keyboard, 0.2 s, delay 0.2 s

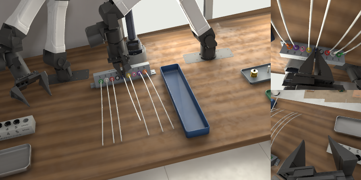R -398 624 749, 44 68 -58, -78 -4 -63, 75. L -134 697 925, 0 99 13, -98 2 -18, 6. Camera 1542, -8 64 76, 99 12 0

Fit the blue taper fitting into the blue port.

L> a1 w2 i1 z15
